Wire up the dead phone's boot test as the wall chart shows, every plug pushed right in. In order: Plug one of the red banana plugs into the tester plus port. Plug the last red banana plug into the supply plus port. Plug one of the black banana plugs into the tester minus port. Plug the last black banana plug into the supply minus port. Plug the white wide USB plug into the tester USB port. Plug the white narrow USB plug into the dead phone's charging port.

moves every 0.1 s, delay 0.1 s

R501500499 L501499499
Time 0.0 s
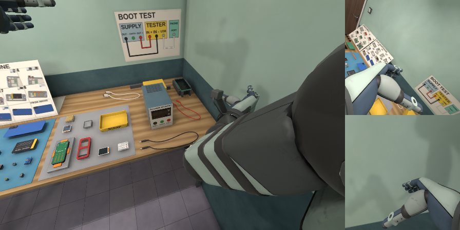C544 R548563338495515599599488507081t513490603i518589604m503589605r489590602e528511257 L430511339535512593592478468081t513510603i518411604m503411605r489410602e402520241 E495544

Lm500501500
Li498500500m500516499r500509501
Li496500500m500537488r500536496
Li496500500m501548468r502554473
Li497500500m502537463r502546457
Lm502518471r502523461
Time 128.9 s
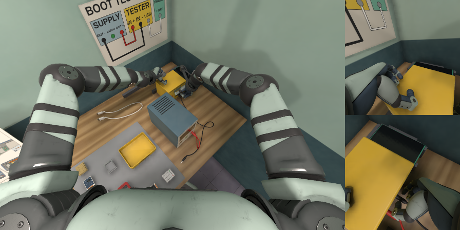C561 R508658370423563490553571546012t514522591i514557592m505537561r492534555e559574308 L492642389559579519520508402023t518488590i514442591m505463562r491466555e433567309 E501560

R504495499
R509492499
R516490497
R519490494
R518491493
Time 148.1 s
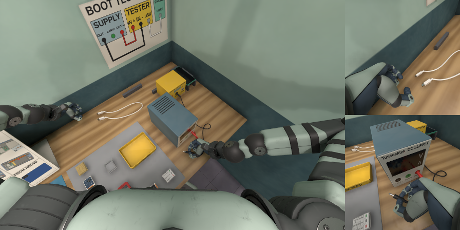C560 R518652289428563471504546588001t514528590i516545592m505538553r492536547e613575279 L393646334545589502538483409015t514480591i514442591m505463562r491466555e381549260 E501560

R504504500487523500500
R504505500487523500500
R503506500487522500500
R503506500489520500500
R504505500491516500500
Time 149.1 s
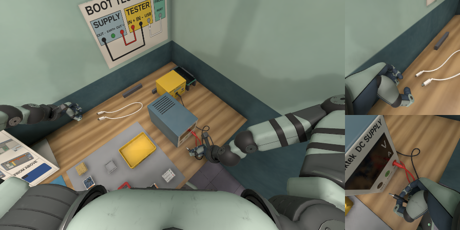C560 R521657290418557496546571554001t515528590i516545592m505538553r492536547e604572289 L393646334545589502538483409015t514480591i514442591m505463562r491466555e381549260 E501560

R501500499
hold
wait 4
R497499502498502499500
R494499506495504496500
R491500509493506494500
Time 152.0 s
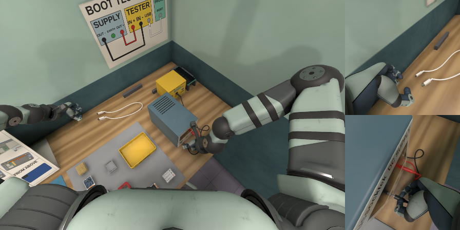C560 R515657297423564497557571541000t513529591i516546593m505538552r491537547e583562302 L393646334545589502538483409015t514480591i514442591m505463562r491466555e382549260 E501560

R497499504t503513493i503487491
R495499505t503515491i503485489
R494499505t504518490i504483487
R494498506t505520488i505481485
R493498507t505521487i505479483
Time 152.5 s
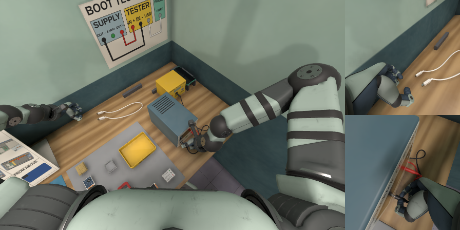C560 R513657299424564496558571541000t512530590i515546593m505538552r491537547e581561303 L393646334545589502538483409015t514480591i514442591m505463562r491466555e381549261 E501560

R492498508t506523484i506478480
R492498507i506477480
R493497507
hold
hold
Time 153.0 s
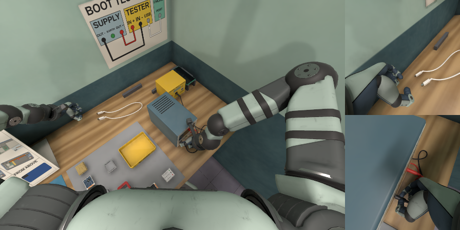C560 R511657300424564496558571541000t511531590i515546593m505538552r491537547e579561304 L393646334545589502538483409015t514480591i514442591m505463562r491466555e381549261 E501560

hold
R496498505
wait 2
R498499503
R500499501
R502500499
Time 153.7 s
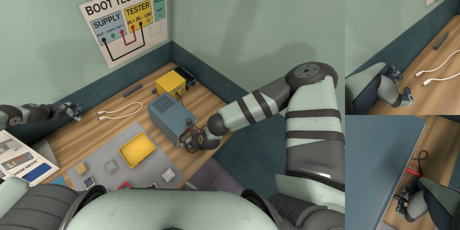C560 R512657300423564496557571541000t511531590i515546593m505538552r491537547e579561303 L393646334545589502538483409015t514480591i514442591m505463562r491466555e381549261 E501560

R504501498t507523483i506476478
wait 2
R503500498
hold
Rt506524483i506477479
R503500499t505518489i504483485m500499502r501499501
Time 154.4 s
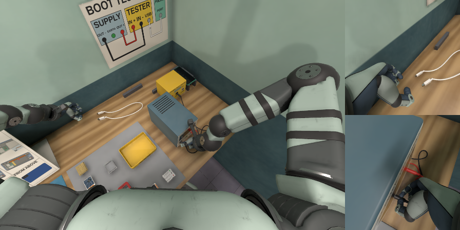C561 R513657299423564497557571541000t512530591i516546593m505538552r491537547e581561302 L394646334545589502538483409015t514480591i514442591m505463562r491466555e382548260 E501560

R502500499t503505496i501498494m500498506r501498505
Rt502493500i499509498m500500507
R501499500t502491500i499512498m500498506r500498506
R502498501t501490501i498512500m500500502r500499504 L501499499
R504496500t500495500i498509500m500500502r500499503e508500497
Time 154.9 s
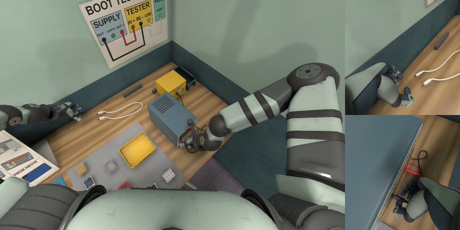C560 R512657299423564497557571541008t514524590i515554591m505536560r492534553e580561303 L393646334545589502538483409015t514480591i514442591m505463562r491466555e382548260 E501560

R511492497t500499500i499505500m500501503r500500502
R518489495t500501500
R520488494
R517490494i500499500
R511494496
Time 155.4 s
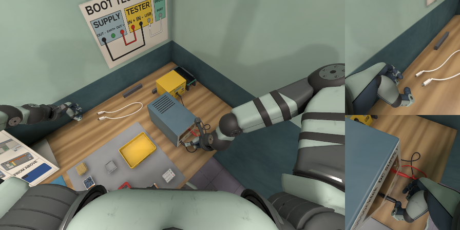C560 R519652298423564497557571541014t514522591i514561591m505537563r492534556e588558299 L393646334545589502538483409015t514480591i514442591m505463562r491466555e382548260 E501560

R504498498i500498501
Ri500498501
hold
Ri500498500
hold
Ri500498500
hold
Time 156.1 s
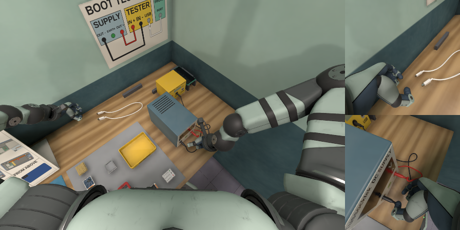C560 R521651297423564497557571541012t514522591i514557592m505537563r492534556e591557297 L393646334545589502538483409015t514480591i514442591m505463562r491466555e382548260 E501560

Rt500498500i500502500
R502497500t499496500i499504500 L502502499
R504493501 L504505498
R506487504501500501500 L506510498
R508481507503499501500i500502499 L508512499
R512474513506497502500 L509514499
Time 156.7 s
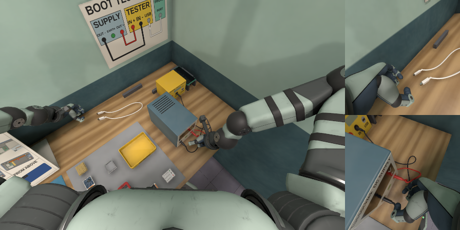C561 R522648299423563498557571542017t514518591i514560592m505537563r492534556e593555295 L395650334545589502538483409015t514480591i514442591m505463562r491466555e381550261 E501560

R515469518508495503500 L509514500
R517466523511493504500 L507510499
R518464527514491505500 L505506499
R518464530516489505500i500499500
R517465532517489505500
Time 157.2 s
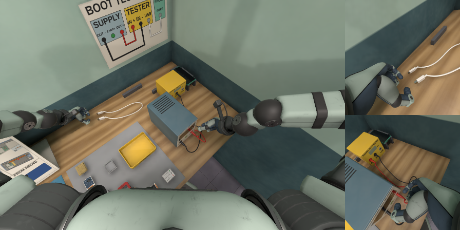C561 R530630311419559500546564562018t514518591i514561591m505537563r492534556e609548279 L398656334545589502538483409015t514480591i514442591m505463562r491466555e381555264 E501560

R510469534515489505500
R503473537512488505500
R492479539507488504500e493499512
R483483541504489502500e482494526
R474488540501489501500
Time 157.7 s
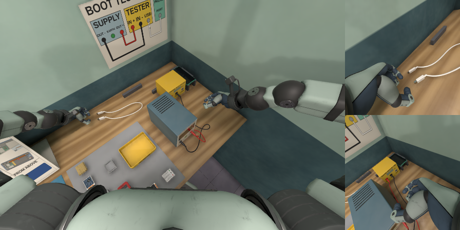C560 R531616331415552494526552582018t514518591i514560591m505537563r492534556e616551270 L398656334545589502538483409015t514480591i514442591m505463562r491466555e381555265 E501560

R467493538500490500500
R462496535499491498500
R459499532499492496500
R457500530500493496500
R455502528500493495500
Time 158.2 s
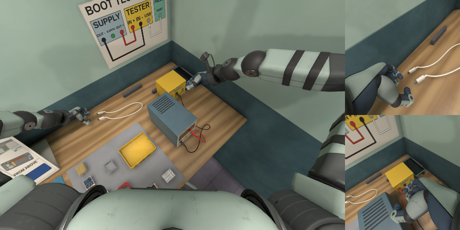C561 R512614350419555478513552584018t514518591i514560591m505537563r492534556e596546289 L398656334545589502538483409015t514480591i514442591m505463562r491466555e381555264 E501560

R456503525500494495500
R458503523500494495500
R465502520500495495500
R472502516501496496500
R481501510501498498500
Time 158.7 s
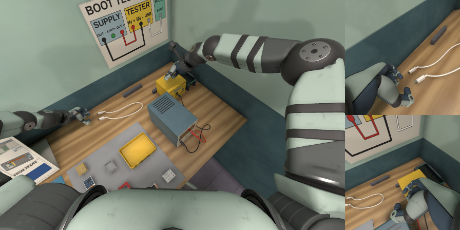C561 R491616362428562469508552585018t514518591i514560591m505537563r492534556e569547302 L398656334545589502538483409015t514480591i514442591m505463562r491466555e381555264 E501560

R489500506500499499500
R496499502
hold
hold
hold
hold
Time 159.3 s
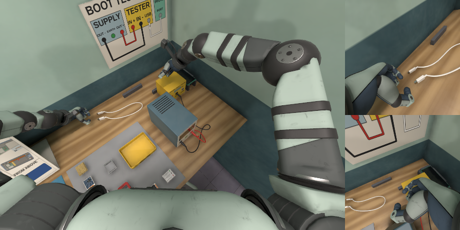C561 R486616365429563468508552585018t514518591i514560591m505537563r492534556e561549304 L398656334545589502538483409015t514480591i514442591m505463562r491466555e381555264 E501560

hold
hold
R502499499
hold
R502499499
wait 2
L504502500
L508505502
L513509505
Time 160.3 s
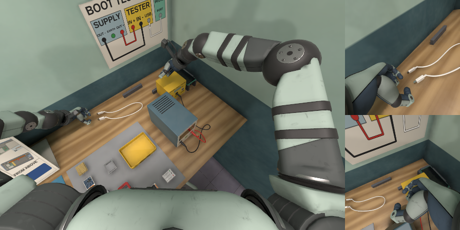C561 R487616365429563468508552585018t514518591i514560591m505537563r492534556e561549304 L399657334545589502538483409015t514480591i514442591m505463562r491466555e382555264 E501560

L516513507500500500500
L516515507
L514514505
L509511503
L504508500
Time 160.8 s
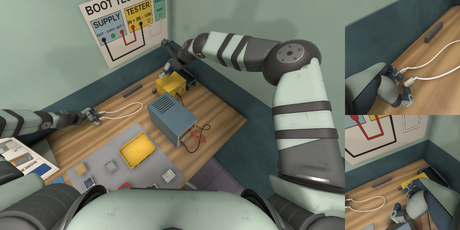C561 R487616365429563468508552585018t514518591i514560591m505537563r492534556e561549304 L406664337545589502538482409015t514480591i514442591m505463562r491466555e384559272 E501560

L502505499
L501503499
hold
hold
Li500499501
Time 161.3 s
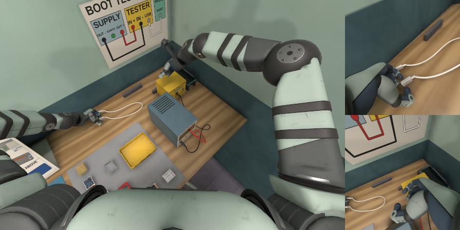C561 R487616365429563468508552585018t514518591i514560591m505537563r492534556e561549304 L407666338545589502538483409015t514480591i514442591m505463562r491466555e385561275 E501560

hold
Lt500499500i500501501
Lt500496500i500505500
Lt500495500
Li500505500
Li501505500
Lt500498500i500505500
Lt500498500i500505500
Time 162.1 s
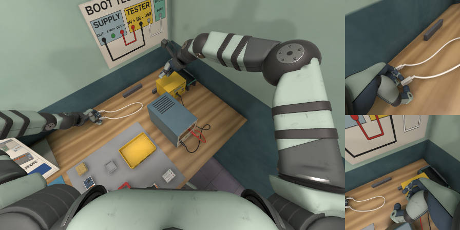C561 R487616365429563468508552585018t514518591i514560591m505537563r492534556e561549304 L407667338545589502538483409007t514475591i515447592m505463562r491466555e385561274 E501560

Lt500497500i500505500
Li501505500
Lt501497500i501505500
Lt500499500i500501500
Lt500498498i500503498
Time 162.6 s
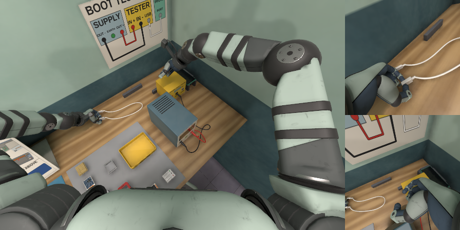C561 R487616365429563468508552585018t514518591i514560591m505537563r492534556e561549304 L407667338545589502538483409001t514472591i516454592m505463562r491466555e385561274 E501560

Lt501495497i501505496m500500498r500500498
Lt501491495i502509494m500500497
R499501498 L501497499t502488494i503512492r500500497
R497503497500499500500 L501495499t502488494i503512492m500500497
R496504496 L502491499t502486493i503514491m500500497r500500498
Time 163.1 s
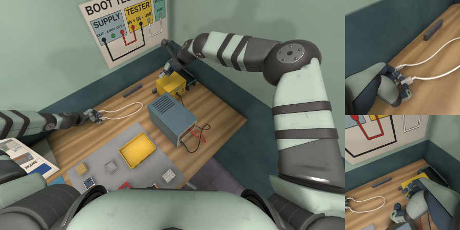C561 R486617365429563468508552585018t514518591i514560591m505537563r492534556e561549304 L407666338545589502538482409000t515471590i516455592m505463560r491466553e385561274 E501560

R495504496 L503487499501501500500r500500498
R495504496 L508481501503502501500m500500497r500500498e497492492
R496503496 L514476503505504501500r500500498
L523472506509507502500
L531470508513509503500m500500498r500499498
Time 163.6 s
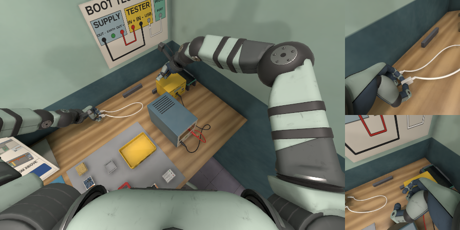C561 R484619363430563467507552585018t514518591i514560591m505537563r492534556e559550304 L410659339544589504536487408000t515471590i516455592m506463556r491466550e384557271 E501560

L539471511517511504500
R501500499 L545472513519513505500
L547473514520514505500m500499499r500499498
L547474515521513505500
L548475515521513505500
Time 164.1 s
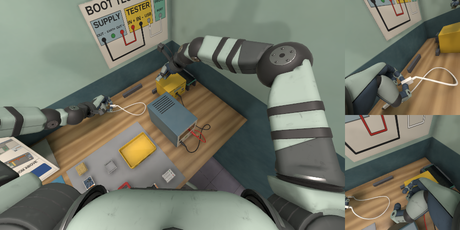C561 R483619363430563467507552585018t514518591i514560591m505537563r492534556e558551305 L430644346540589522516517403000t515471590i516455592m506463554r491465548e385555272 E501560

L548476515521513505500
L548476516521514506500
L547477516521513506500
L545479516520512505500
L543480516519512505500
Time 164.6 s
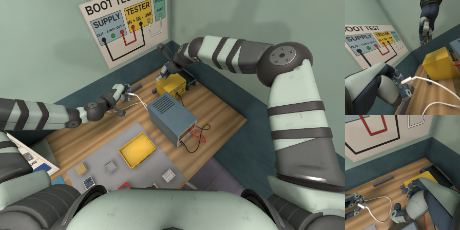C561 R483619363430563467507552585018t514518591i514560591m505537563r492534556e558550305 L454631355539580545490553416000t515471590i516455592m506462553r491465547e393559284 E501560

L538483514516510505500
L531486511513508504500e516509516
L521490507509506502500e512507511
L513493504506504501500e510505508
L506496501e505502504
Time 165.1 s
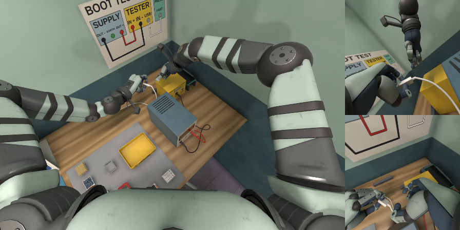C561 R483619363430563467507552585018t514518591i514560591m505537563r492534556e558550304 L472623362542569558472571435000t515471590i516455592m506462553r491465547e402563294 E501560

L503499499501500500500
L501499499
hold
hold
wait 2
R499501498498500501500
